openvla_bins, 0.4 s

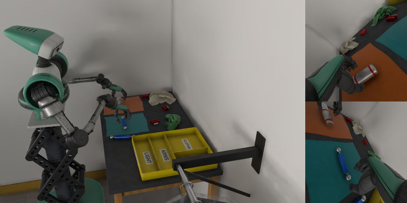R -199 120 1908, 15 92 37, 69 -36 63, 46, tips 15 16 125, 21 77 125, 3 77 125, -13 77 121, -27 80 109. L -251 -16 2217, 15 86 48, -98 21 -8, 55, tips 15 -12 124, 21 -81 125, 4 -81 126, -12 -82 122, -27 -83 110. Base. Camera 1069, -3 -88 -47

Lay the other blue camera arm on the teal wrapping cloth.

127 144 101 128 81 105 120 128 128 128 128 128 128 128 128 128 128 128 128 128 128 128 127 121 124 129 127 129 147 128 128 128 128 128 128 128 128 128 128 128 128 128 128 128 128 128 128
